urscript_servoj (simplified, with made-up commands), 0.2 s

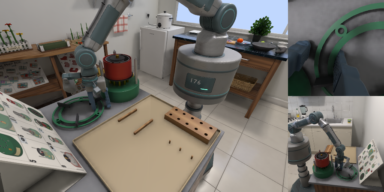R joints 40 62 80 0 38 96, 521 -414 14, 0 0 -100, 69 -72 0, 49. Torso joints 272. Base. Camera 917 19 454, -75 -35 -56, -43 90 2
servoj([0.7010, 1.0785, 1.3989, -0.0038, 0.6607, 1.6779])
rq_move(115)
set_torso([0.272])
set_base([0.000, 0.000, 0.0000])

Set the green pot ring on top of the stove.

servoj([0.7013, 1.0781, 1.3986, -0.0037, 0.6625, 1.6687])
rq_move(175)
set_base([0.000, 0.000, -0.0002])
